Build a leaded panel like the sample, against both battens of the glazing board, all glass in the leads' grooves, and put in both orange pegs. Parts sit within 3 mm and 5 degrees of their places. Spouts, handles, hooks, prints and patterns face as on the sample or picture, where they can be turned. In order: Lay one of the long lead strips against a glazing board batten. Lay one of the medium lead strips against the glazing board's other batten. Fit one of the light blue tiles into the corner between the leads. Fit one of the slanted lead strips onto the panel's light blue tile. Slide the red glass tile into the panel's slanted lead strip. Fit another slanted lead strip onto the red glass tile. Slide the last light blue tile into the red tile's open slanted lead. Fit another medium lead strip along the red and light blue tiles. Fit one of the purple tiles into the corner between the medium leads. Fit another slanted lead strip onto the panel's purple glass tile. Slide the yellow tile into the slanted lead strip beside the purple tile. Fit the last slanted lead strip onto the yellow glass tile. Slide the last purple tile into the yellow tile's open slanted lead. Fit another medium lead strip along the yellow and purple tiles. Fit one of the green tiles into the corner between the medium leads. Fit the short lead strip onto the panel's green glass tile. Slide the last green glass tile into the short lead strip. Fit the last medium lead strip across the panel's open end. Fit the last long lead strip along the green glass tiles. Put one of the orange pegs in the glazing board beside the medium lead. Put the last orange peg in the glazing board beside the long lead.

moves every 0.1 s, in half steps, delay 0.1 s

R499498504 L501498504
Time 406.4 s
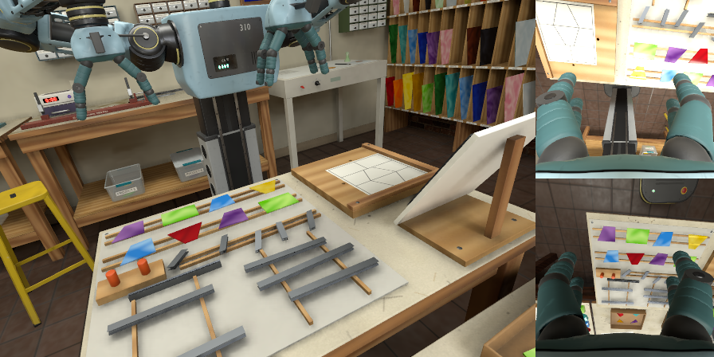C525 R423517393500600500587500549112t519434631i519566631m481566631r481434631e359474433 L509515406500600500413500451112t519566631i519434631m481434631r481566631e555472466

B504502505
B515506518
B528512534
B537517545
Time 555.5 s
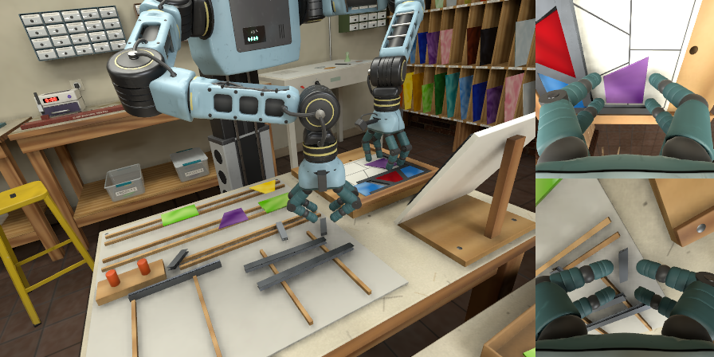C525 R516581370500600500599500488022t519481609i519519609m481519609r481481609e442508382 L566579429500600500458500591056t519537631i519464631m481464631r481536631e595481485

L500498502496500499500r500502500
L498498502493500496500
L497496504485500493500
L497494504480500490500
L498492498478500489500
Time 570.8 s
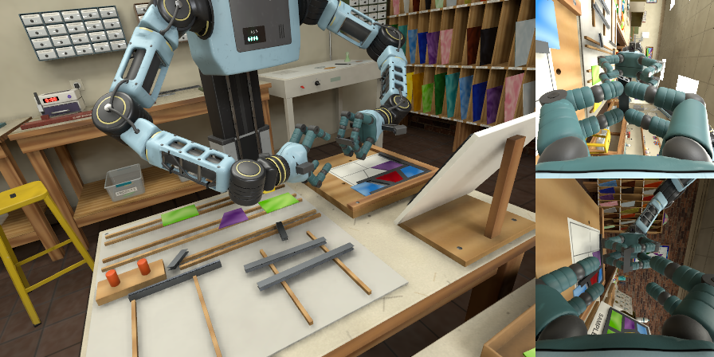C525 R521560407574507567502400508053t519465617i519535618m481534618r481466617e418527402 L537559415424514437491401490000t519507608i519491609m481491609r481508609e593515514

R410504512423450517500e459416453 L570506516559492439500t500498499m500505496e554328454
R409504516419448518500 L568510516562492437500e534306421
R408504520416448520500e473438474 L567514514562490435500e501288384
R410506520418448520500e464422476 L563522513562490435500e462292357
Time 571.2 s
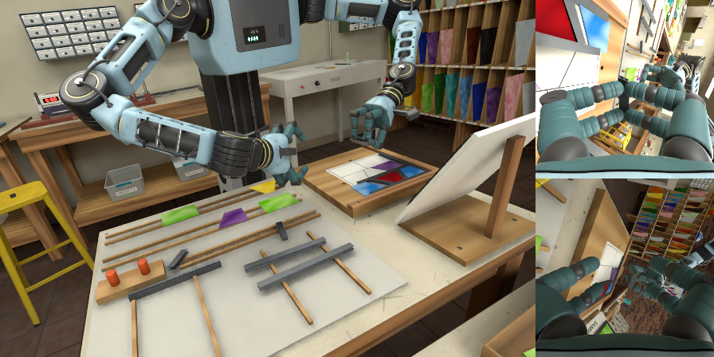C525 R507561409554542573503412548053t519465617i519535618m481534618r481466617e410515396 L546562418436555446462416460000t519507609i519491609m481491609r481508609e602492509

R414506521421450519500 L559528512560490435500e435326356
R420508520423452517500 L551534510560492435500e421376368
R426516522423450517500 L538544506560492435500e410424371
R436526522421448519500 L524550501558492436500e405464375
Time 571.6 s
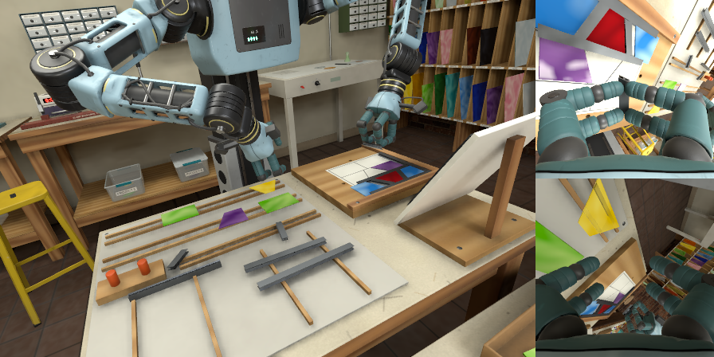C525 R493564412529575559494440580053t519465617i519535618m481534618r481466617e404503393 L555567420461586467442450436000t519507609i519491609m481491609r481508609e596465489

R449540518421448519500 L513552497551492439500e404492382
R462548515421450519500 L505546495543494450500e418514404
R478554510427456516500 L498536498532496462500e439526430
R490550508438464512500 L496526499522498474500e460528455
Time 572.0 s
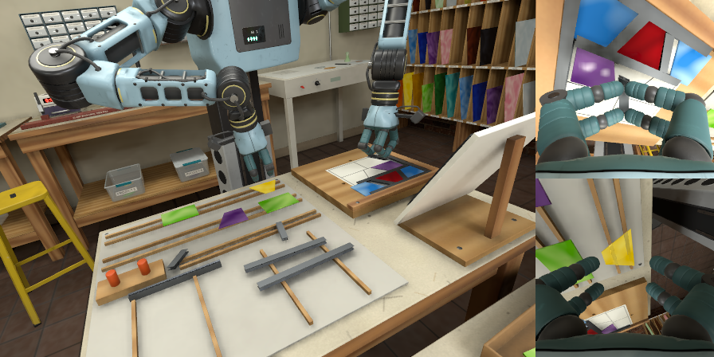C525 R484571414508596527473476593053t519465617i519535618m481535618r481466617e404502393 L558576420491599492435488425000t519507609i519491609m481491609r481508609e582461471

R500540508453472509500 Le477518475
R503528507468482506500
R503516505481490504500 L500500502503500496500
L500500502
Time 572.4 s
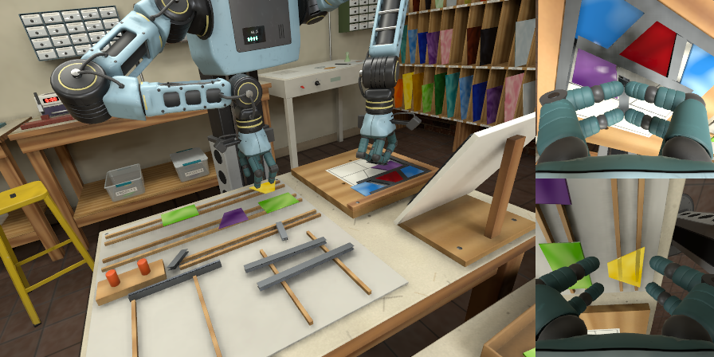C525 R483577414501600503460498592053t519465617i519535618m481535618r481466617e410510393 L558578420499600499435499424000t519507609i519491609m481491609r481508609e577464466

R500502502496498501500
hold
hold
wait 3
L501500504
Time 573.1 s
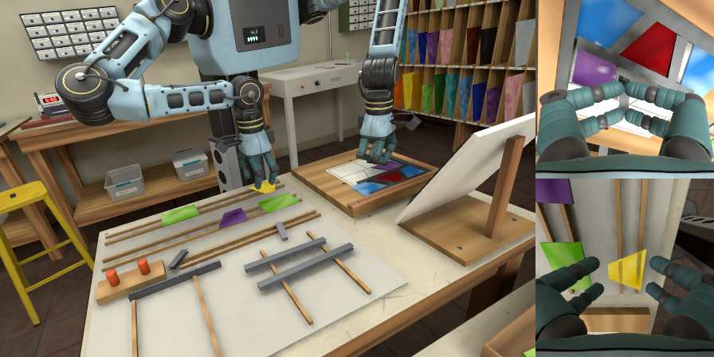C525 R483578414500600500459500591053t519465617i519535618m481535618r481466617e411511393 L558578420500600500435500424000t519507609i519491609m481491609r481508609e576464466

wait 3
L500510502
L502520502498498500500e506524499
L501528504e510534500
L503528505e512532502
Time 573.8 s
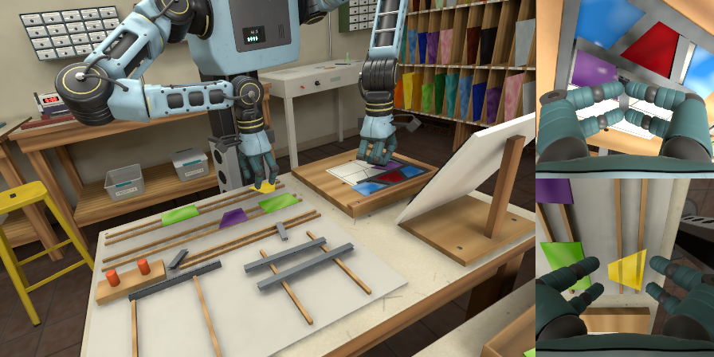C525 R483578414500600500459500591053t519465617i519535618m481535618r481466617e411511393 L558579420500600500435500424000t519507609i519491609m481491609r481508609e576466465

L507520506e515526507
L513510507500500500500e516522509
L513506509t500498500i500505496e520518514
L513506509e518516514
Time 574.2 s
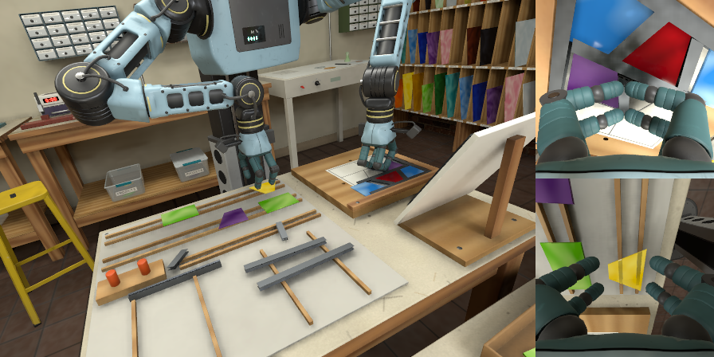C525 R483578414500600500459500591053t519465617i519535618m481535618r481466617e411511393 L559583420500600499435499424000t519507609i519491609m481491609r481508609e579470466

L509506508
hold
hold
hold
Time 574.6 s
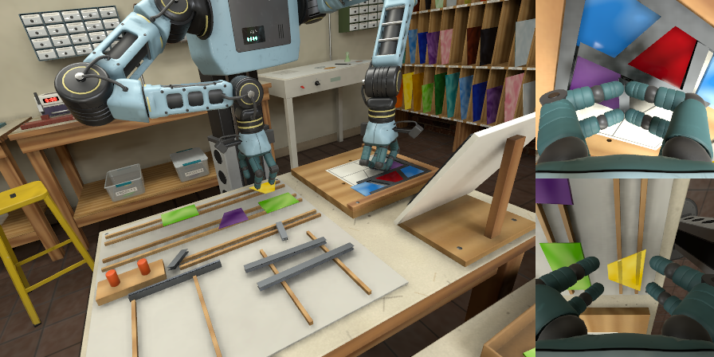C525 R483578414500600500459500591053t519465617i519535618m481535618r481466617e411511393 L560584421500600499435500424000t519508609i519491609m481492609r481508609e581471468

hold
hold
hold
R504500503
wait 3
